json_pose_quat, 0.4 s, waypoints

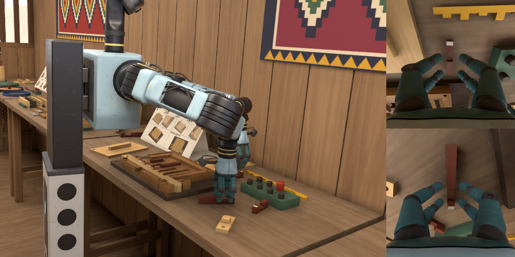R 360 -244 828, 0 0 -100, 29 96 0, 29, tips 19 -23 131, 19 23 131, -19 23 131, -19 -22 131. L 521 -44 864, 0 0 -100, 14 -99 0, 29, tips 19 23 131, 19 -23 131, -19 -22 131, -19 22 131. Base. Camera -260 -1290 1313, 42 88 -22, 91 -42 6
{"right": {"position": [0.360, -0.244, 0.828], "rotation": [0.000, -0.146, -0.989, -0.002], "gripper": 0.029, "thumb": [0.019, -0.023, 0.131], "index": [0.019, 0.023, 0.131], "middle": [-0.019, 0.023, 0.131], "ring": [-0.019, -0.022, 0.131]}, "left": {"position": [0.521, -0.044, 0.864], "rotation": [0.000, 0.997, 0.073, 0.000], "gripper": 0.029, "thumb": [0.019, 0.023, 0.131], "index": [0.019, -0.023, 0.131], "middle": [-0.019, -0.022, 0.131], "ring": [-0.019, 0.022, 0.131]}, "base": [0.000, 0.000, 0.000]}

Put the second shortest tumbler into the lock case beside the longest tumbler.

{"right": {"position": [0.360, -0.244, 0.826], "rotation": [-0.004, -0.146, -0.989, -0.001], "gripper": 0.000, "thumb": [0.019, -0.011, 0.131], "index": [0.019, 0.010, 0.131], "middle": [-0.019, 0.010, 0.131], "ring": [-0.019, -0.011, 0.131]}, "left": {"rotation": [0.000, 0.998, 0.070, -0.002], "index": [0.019, -0.022, 0.131]}, "base": [0.000, 0.000, -0.001]}
